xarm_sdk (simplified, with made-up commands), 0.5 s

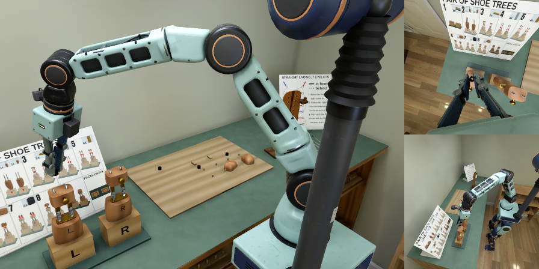R 479 451 332, 25 15 -96, 49 -87 0, 13. Base. Camera -308 594 811, 69 -55 -47, -61 -79 3
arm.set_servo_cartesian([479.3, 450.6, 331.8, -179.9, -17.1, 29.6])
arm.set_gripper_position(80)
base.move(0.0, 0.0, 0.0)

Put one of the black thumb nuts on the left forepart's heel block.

arm.set_servo_cartesian([466.5, 465.5, 331.9, -179.6, -17.0, 29.7])
arm.set_gripper_position(0)
